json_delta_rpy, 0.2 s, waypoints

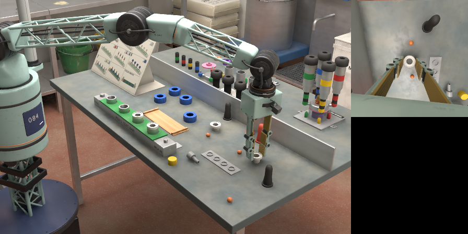R 1133 36 48, 0 0 -100, -62 -79 0, 44. Base. Camera 1433 -1360 939, -36 80 -47, 91 41 0

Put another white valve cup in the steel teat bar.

{"arm": {"position": {"x": -10.7, "y": 1.8, "z": 19.0}, "grip": 0.23}, "base": {"forward": 0.1, "left": 0.1, "turn_left": 0.0}}
